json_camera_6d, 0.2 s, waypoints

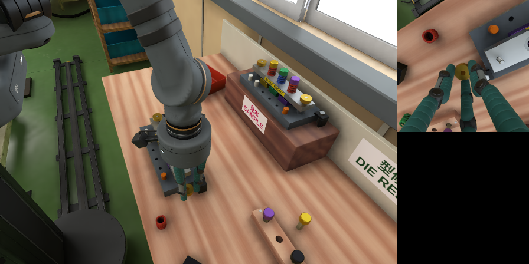R -26 133 587, 0 72 70, -61 -55 57, 27. Base. Camera 580, 1 -71 -70
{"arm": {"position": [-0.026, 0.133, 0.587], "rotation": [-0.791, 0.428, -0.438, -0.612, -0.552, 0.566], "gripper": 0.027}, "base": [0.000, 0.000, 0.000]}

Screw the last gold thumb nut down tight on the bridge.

{"arm": {"position": [-0.037, 0.090, 0.592], "rotation": [-0.057, 0.701, -0.711, -0.998, -0.045, 0.035], "gripper": 0.020}, "base": [0.000, 0.000, 0.000]}
